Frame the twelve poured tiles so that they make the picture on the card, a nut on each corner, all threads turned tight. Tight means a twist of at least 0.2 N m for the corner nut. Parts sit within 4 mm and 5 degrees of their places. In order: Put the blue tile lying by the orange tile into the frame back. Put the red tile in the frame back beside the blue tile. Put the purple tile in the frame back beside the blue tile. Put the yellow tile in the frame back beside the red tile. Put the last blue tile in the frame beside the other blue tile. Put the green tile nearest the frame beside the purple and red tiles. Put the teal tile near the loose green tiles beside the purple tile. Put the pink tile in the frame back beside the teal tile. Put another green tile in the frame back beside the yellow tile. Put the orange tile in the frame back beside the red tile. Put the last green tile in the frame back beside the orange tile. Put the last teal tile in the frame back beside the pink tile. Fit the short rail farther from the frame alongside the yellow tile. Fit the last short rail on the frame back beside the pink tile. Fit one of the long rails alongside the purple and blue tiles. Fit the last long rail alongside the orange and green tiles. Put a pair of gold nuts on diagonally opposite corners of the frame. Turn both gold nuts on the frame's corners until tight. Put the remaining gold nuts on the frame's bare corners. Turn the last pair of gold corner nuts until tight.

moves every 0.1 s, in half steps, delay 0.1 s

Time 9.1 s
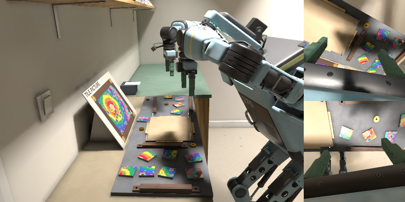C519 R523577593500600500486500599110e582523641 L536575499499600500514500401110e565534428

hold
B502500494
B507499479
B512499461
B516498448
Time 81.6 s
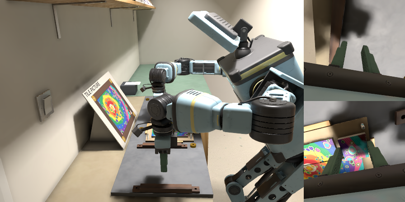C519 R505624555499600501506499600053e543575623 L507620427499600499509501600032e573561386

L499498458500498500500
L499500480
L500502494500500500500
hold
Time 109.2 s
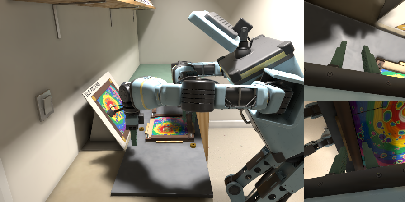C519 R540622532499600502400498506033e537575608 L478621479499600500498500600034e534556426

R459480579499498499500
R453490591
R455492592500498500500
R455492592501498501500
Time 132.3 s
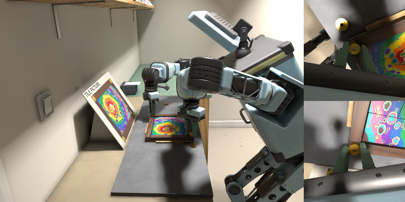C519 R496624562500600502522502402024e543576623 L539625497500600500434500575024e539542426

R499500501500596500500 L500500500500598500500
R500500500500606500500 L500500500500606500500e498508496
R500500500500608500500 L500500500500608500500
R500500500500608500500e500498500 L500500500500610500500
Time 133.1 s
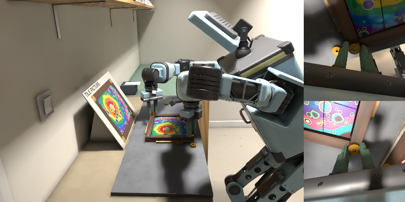C519 R496624562500600501403500478024e543577623 L539625497500600500576500565024e538547424

R499500501501608501500e500498500 L500500500500610500500e498510496
R499500501501608501500 L500500500500608500500
R499500501500608500500 L500500500500608500500
R499500501500608500500e500502500 L500500500500610500500e499508499
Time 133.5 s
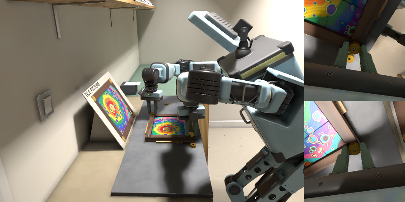C519 R496624562500600502411499546024e543578623 L539625498500600500600500499024e537549423

R499500501500608500500 L500500500500610500500
R499500501500608500500 L500500500500608500500
R499500501500608500500e499502499 L500500500500608500500e499506499
R499500501500608500500 L500500500500610500500
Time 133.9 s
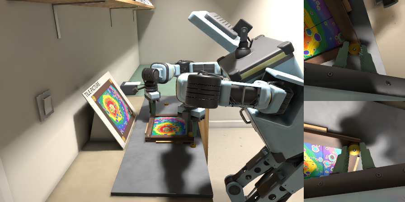C519 R496624562500600501483499598024e543579623 L539625498500600500559500419024e537552422

R499500501501608501500 L500500500500610500500
R499500501500608500500e499502499 L500500500500608500500e499506499
R499500501500606500500 L500502500500608500500
R499500501501606501500 L500502500500610500500
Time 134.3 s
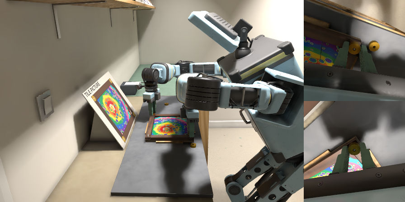C519 R496624562500600501551499586024e543579623 L539625498500600500492500400024e537553422

R499500501500608500500 L500500500500610500500e499508499
R499500501500608500500 L500500500500610500500
R499500501501604501500e500500500 L500502500500606500500e500504500
R499500501503586500500 L500500500500586500500
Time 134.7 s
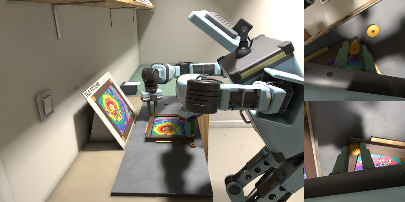C519 R496624562500600501597500523024e543581623 L539625498500600500421500438024e536555422

R499500501500562500500 L500500500500562500500
R499500501500532500500 L500500500500534500500
R500500503500510500500
hold
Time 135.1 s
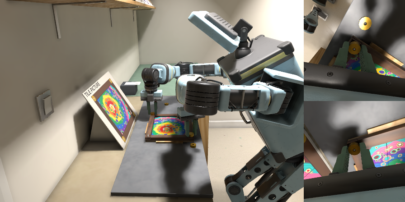C519 R496624562500600501599500485024e543581623 L539625498500600500404500473024e536556422

hold
R499500501500500500511 L500500500500500500511
hold
hold
hold
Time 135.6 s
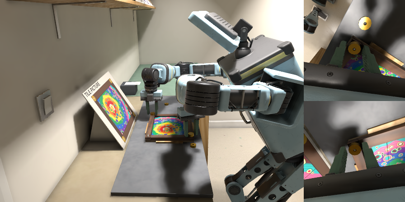C519 R496624562500600501599500484035e543581623 L539625498500600500404500473035e536556421

R501500499501480499500 L500500500500480500500
R501500499500444500500 L500500500500446500500e501490501
R500500500500416500500 L500500500500418500500
R501500501500400500500e502490504 L500500500500400500500
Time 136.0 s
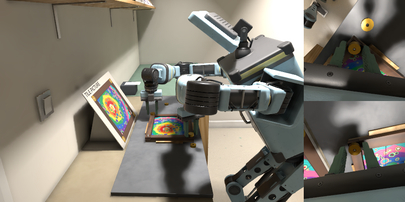C519 R496624562500600501600500504035e543581623 L539626498500600500410500456035e536555422

R500500500500392500500 L500500500500392500500
R500500500500390500500 L500500500500390500500e502488504
R500500500500390500500 L500500500500390500500
R500500500500388500500 L500500500500388500500
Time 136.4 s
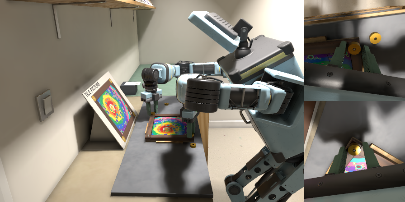C519 R496624562500600502560499580035e543580623 L539626497500600500478500402035e537553422

R500500500500388500500e500492500 L500500500500388500500e503492500
R500500500500390500500 L500500500500390500500
R500498500500390500500 L500500500500390500500e502490504
R500500500500390500500 L500500500500390500500
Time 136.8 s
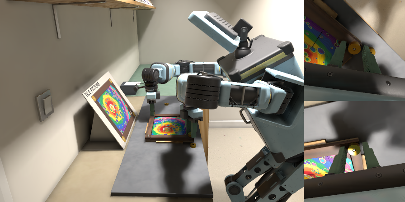C519 R496624562499600502491498600035e543579623 L539625498500600500549500413035e537552422

R500500500500390500500 L500500500500390500500e503486503
R500500500501390499500 L500500500500388500500
R499500501501388499500e499490499 L500500500500388500500
R499500499500388500500 L500500500500390500500
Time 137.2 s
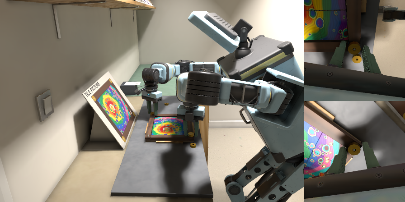C519 R496624562500600502415499552035e543578623 L539626498500600500599500488035e537549423

R500500500500390500500 L500500500500390500500e503486503
R500500500500390500500 L500500500499390501500
R500500500500390500500 L500500500499390501500
R500500500499390499500e501494501 L500500500501390501500e503490503
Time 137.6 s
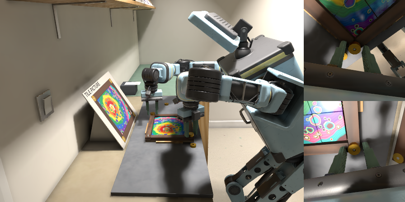C519 R496624562499600502404500471035e543577623 L539626497500600500576500565035e538547424

R500500500500388500500 L500500500501390501500
R500500500500388500500 L500500500500390500500e503486506
R500502500500390500500 L500500500500388500500
R500498500500390500500e500494500 L500498500500388500500e503486506
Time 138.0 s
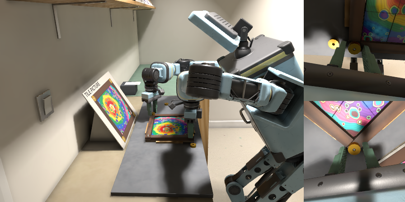C519 R496625562500600502457501410035e543577623 L539626497500600500503500600035e538544425

R500498500500394500500 L500498500500396500500
R500500500500404500500 L500500500500406500500
R500502500500432500500 L500502500500432500500e503488503
R500500500500468500500 L500500500500468500500
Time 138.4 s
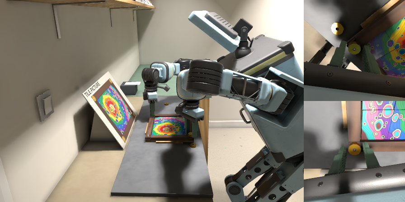C519 R496624562500600502523502403035e543576623 L539626497500600500439500580035e539543425

hold
hold
R500500500500500500477 L500500500500500500477
hold
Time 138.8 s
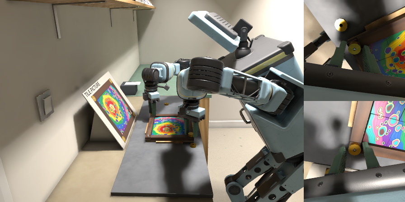C519 R496624562500600502537502407033e543576623 L539626497500600500429500570033e539541426

R500500500
hold
R499500501500520500500 L500500500500520500500
R499500501500554500500e500496500 L500500500500554500500
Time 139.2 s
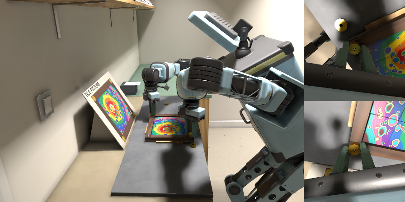C519 R496624562500600502535502407024e543577623 L539626497500600500430500571024e539542426

R499500501500584500500 L500500500500582500500
R499500501500602500500 L500500500500600500500
R500500500500608500500e500500500 L500500500500608500500e498512496
R500500500500610500500 L500500500500610500500
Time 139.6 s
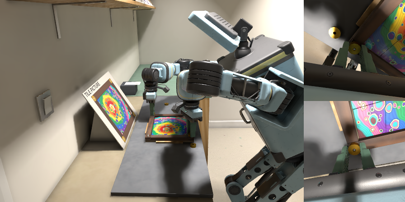C519 R496624562500600501482501402024e543577623 L539626497499600500477500597024e538544425

R500500500500612500500 L500500500500610500500
R499500501501612501500 L500500500499612499500e497508497
R499500501501610501500e500498500 L500500500499612499500
R499500501500610500500 L500500500500610500500
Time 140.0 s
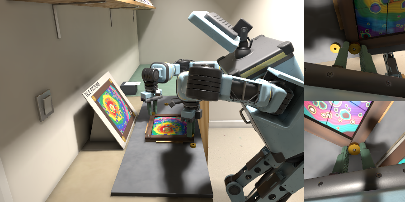C519 R496624562499600502410500456024e543577623 L539626498500600500565500576024e538547424

R499500501500612500500 L500500500500610500500
R499500501500612500500e500500500 L500500500500612500500e498510496
R499500501500610500500 L500500500500610500500
R499500501500610500500 L500500500500610500500e499508499
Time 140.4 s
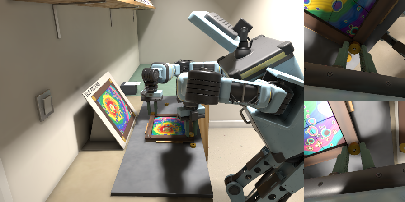C519 R496624562500600502407499537024e543578623 L539626498500600500600500503024e537550423

R499500501500612500500 L500500500500610500500
R499500501500612500500 L500500500500612500500e499510499
R499500501500610500500 L500500500500612500500
R499500501500610500500e499500499 L500500500500610500500e499506499
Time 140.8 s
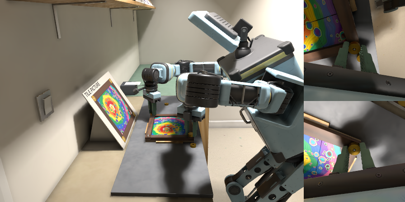C519 R496624562500600501456499590024e543579623 L539626498500600500577500436024e537551423

R499500501500612500500 L500500500500610500500
R499500501500612500500 L500500500500610500500e500504497
R499500501500610500500 L500500500500610500500
R499500501501610499500e498500496 L500500500500612500500
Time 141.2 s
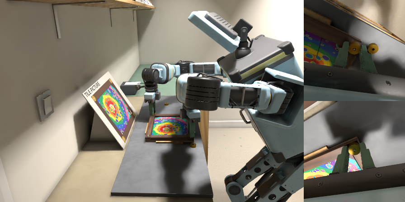C519 R496625562500600501537499593024e543580623 L539626498500600500505500400024e537553422

R499500501501612499500 L500500500500612500500
R499500501501612501500 L500502500500610500500e499506501
R499500501501606501500 L500502500500604500500
R500500503501594501500 L500500500500596500500
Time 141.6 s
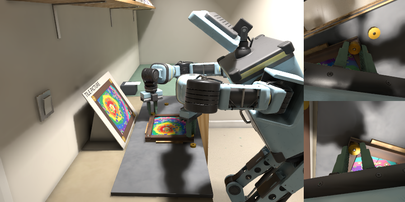C519 R496625562500600501594500535024e543580623 L539626498500600500429500430024e536555422

R500500503500568500500e500500503 L500500500500570500500
R499500501500532500500 L500500500500532500500
hold
hold
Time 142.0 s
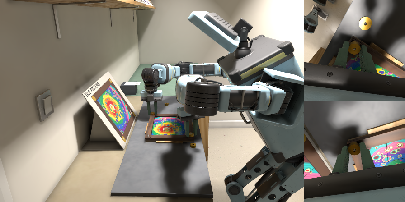C519 R496625562500600501599500486024e543581623 L539626498500600500404500473024e536557421

R500500503501500499511 L500500500500500500511
hold
hold
hold
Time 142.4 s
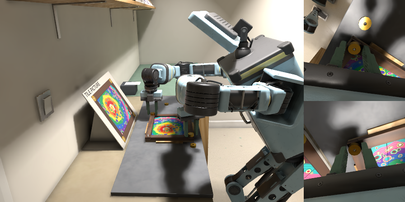C519 R496625562500600501599500485035e543581623 L539626498500600500404500473035e536557421

R501500499500494500500 L500500500500494500500e501490501
R500500497500464500500 L500500500500464500500
R500500500500430500500 L500500500500430500500
R500500500499406501500 L500500500500408500500
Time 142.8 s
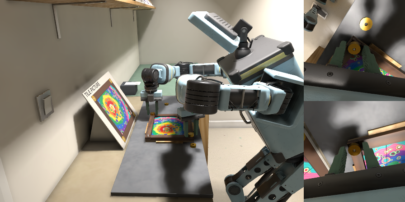C519 R496625562500600502600500497035e543581623 L539626498500600500407500462035e536555422

R500500500499394501500e500490503 L500500500500396500500e500490503
R500500500500390500500 L500500500500390500500
R500498500500390500500 L500500500500388500500e501490501
R500502500500390500500 L500502500500388500500
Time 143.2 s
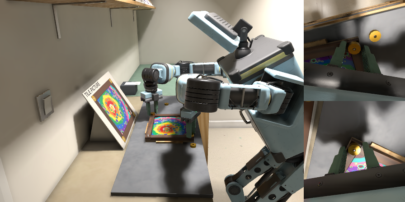C519 R496624562499600502575499567035e543580623 L539626498500600500458500409035e536554422

R500500500500390500500 L500500500500390500500e501490501
R500500500501390499500 L500500500500390500500
R500500500500390500500 L500500500500390500500e502490504
R500500500500388500500 L500500500500390500500
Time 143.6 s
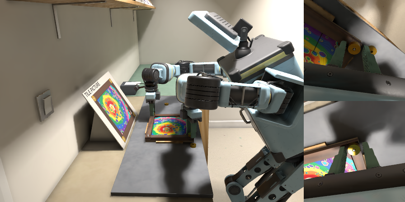C519 R496624562500600502491498600035e543579623 L539626498500600500549500413035e537552423

R500500500500388500500e500490500 L500498500500390500500e504488504
R500500500500390500500 L500500500500388500500
R499500501500390500500 L500500500500388500500
R500500500500390500500 L500500500500390500500e503486503
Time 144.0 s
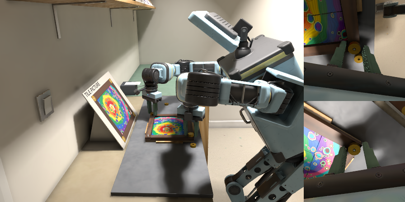C519 R496625562499600502420499560035e543578623 L539626498500600500598500478035e537550423

R499500499500390500500 L500500500500390500500
R500498500500390500500e499492499 L500500500500390500500
R500500500500388500500 L500500500499390501500
R500500500500388500500 L500500500499390501500e502486507
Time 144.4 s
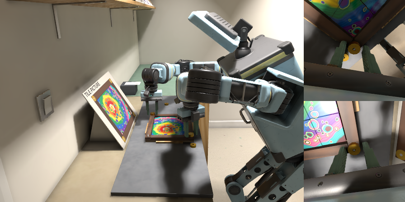C519 R496625562500600502400500492035e543577623 L539626497501600500588499548035e537548423

R500502500500390500500 L500500500500390500500
R500500500500390500500e499492499 L500498500501388501500
R500500500500390500500 L500500500500388500500
R500498500500390500500 L500500500500390500500e503484508
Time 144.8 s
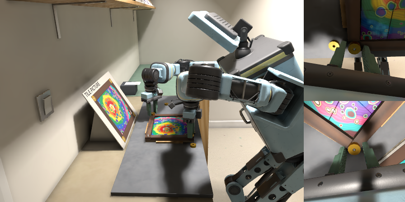C519 R496625562500600502448501415035e543576623 L539626497500600500513500599035e538545424

R500500500500390500500 L500500500500392500500
R500500500500400500500 L500500500500400500500
R500500500500416500500e500494500 L500500500500414500500
R500500500500450500500 L500500500500450500500
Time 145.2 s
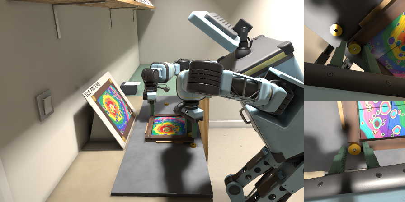C519 R496625562500600502515502401035e543577623 L539626497500600500446500584035e538543425

R500498500500482500500 L501500501500482500500
hold
R500500500500500500477 L500500500500502500477
L500500500500502500500
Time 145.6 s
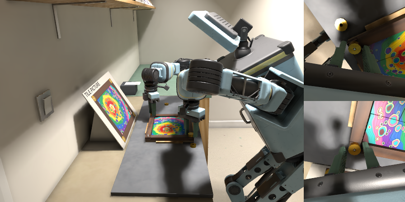C519 R496624562500600502537502407035e543576623 L539626498500600500428500569035e539542426

hold
L500500500
R500500500500506500500 L500500500500506500500
R499500501500536500500 L500500500500536500500
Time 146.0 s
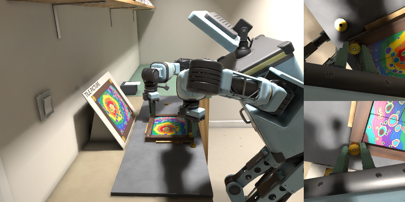C519 R496625562500600502537502407024e543576623 L539626498500600500429500570024e538543426

R499500501500570500500 L500500500500570500500e500502500
R499500501500594500500 L500500500500594500500
R499500501500606500500e500500500 L500500500500606500500
R500500500501610501500 L500500500500610500500
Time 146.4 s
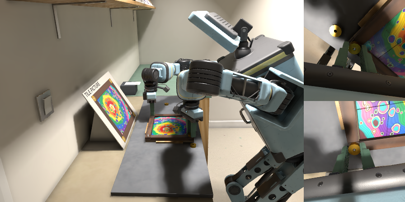C519 R496625562500600501482501402024e543576623 L539626498500600500477500597024e538544425

R500500500501612501500 L500500500500610500500
R499500501500612500500e500502500 L500500500500610500500e499508499
R499500501500610500500 L500500500500610500500
R499500501500610500500 L500500500500610500500
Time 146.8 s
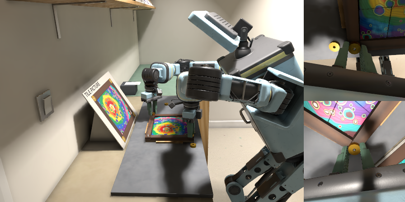C519 R496625562500600502415500447024e543577623 L539626497500600500556500583024e538547424

R499500501500612500500e500500500 L500500500500612500500e499510499
R499500501500612500500 L500500500500612500500
R499500501500610500500 L500500500500610500500
R499500501501610501500 L500500500500610500500e499508499
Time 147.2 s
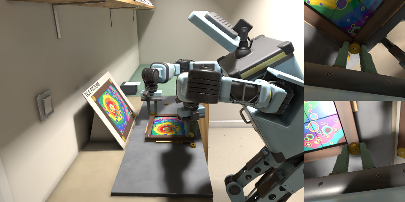C519 R496625562500600501404499528024e543578623 L539626497500600500599500514024e537550423

R499500501501612501500 L500500500500610500500
R499500501500612500500e499498499 L500500500500610500500
R499500501500610500500 L500500500500612500500e499508499
R499502501500610500500 L500500500500612500500
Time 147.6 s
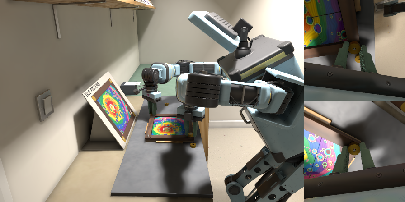C519 R496625562500600502447499585024e543578623 L539626498500600500583500445024e537551423

R499502501500612500500 L500500500500610500500e499508499
R499502501500612500500 L500500500500610500500
R499502501500610500500 L500500500500612500500e499508499
R499502501500610500500 L501500499500612500500
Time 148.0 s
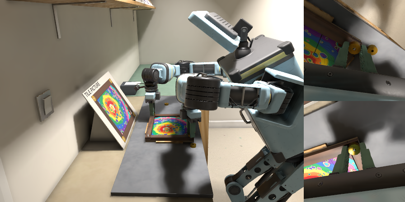C519 R496625562500600501527499596024e543579623 L539626498500600500515500401024e537553422

R499502501500612500500e500502500 L501500499500610500500e500504497
R499502501503612500500 L501500499500610500500
R499502501503608500500 L501500499500610500500e500506500
R499502501500600500500 L501500499500600500500
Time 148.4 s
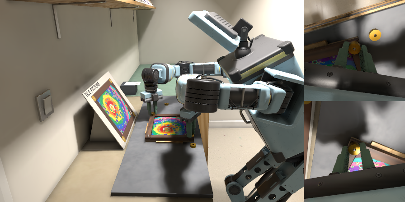C519 R496625562500600502594500535024e543581623 L539626498500600500429500430024e536555422

R500502503500586500500e500504500 L501500499500586500500
R500502503500552500500 L501500499499552499500
hold
hold
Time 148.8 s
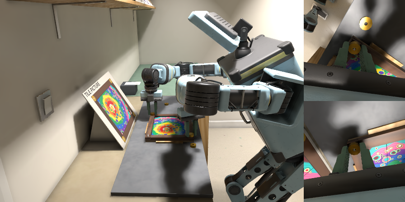C519 R496625562500600501599500486024e543581623 L539626498500600501404500473024e536556422

L501500499500500500500
hold
hold
R499502501501500501511 L501500499499498499511
hold
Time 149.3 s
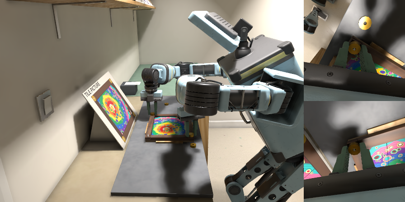C519 R496625562500600501599501485026e543581623 L539626498500600500403500474032e536556422

hold
hold
R503500500500494500500 L500500500500494500500
R503500500501470499500 L500500500501470501500
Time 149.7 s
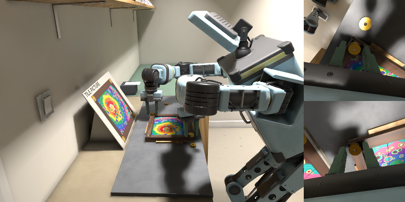C519 R496625562499600502599501487035e543581623 L539626498500600500404500472035e536556422

R500500500500440497500 L500500500500440503500e501490501
R499498499499414499500 L500500500500414500500
R500498500499398501500e500490503 L500500500500398500500e500490503
R500500500500390500500 L500500500500390500500
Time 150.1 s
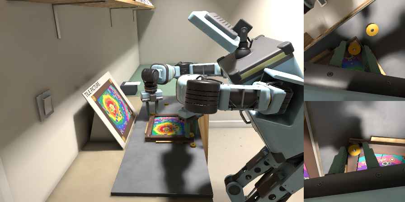C519 R496625562500600501590500544035e543580623 L539626497500600500436500423035e536555422

R500500500500388500500 L500500500500390500500e501490501
R500502500500390500500 L500500500500390500500
R500498500500390500500e499492499 L499498501500390500500
R500498500500390500500 L499500501500390500500
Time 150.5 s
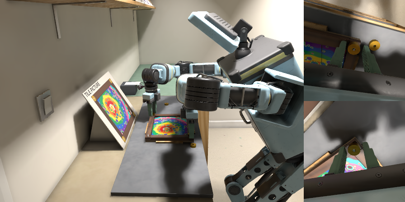C519 R496625562500600502527498596035e543579623 L539626498500600500514500401035e536553423

R500500500500390500500 L500502500500388500500e501490499
R500502500500388500500 L501502499501388501500
R500500500500388500500e500490500 L500498500501390501500e506488500
R500500500501390499500 L500498500500390500500
